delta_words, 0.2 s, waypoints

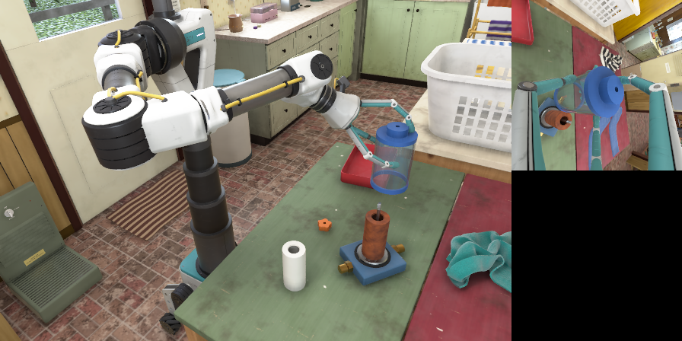R 292 445 738, 80 60 4, 35 -40 -85, 86, tips 0 -51 198, 38 22 198, -47 26 199. Camera 771, -4 56 83, 100 7 0

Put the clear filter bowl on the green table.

R right 30 down 40 away 40 ccw 2 close 15t499537494i464478490m551470485
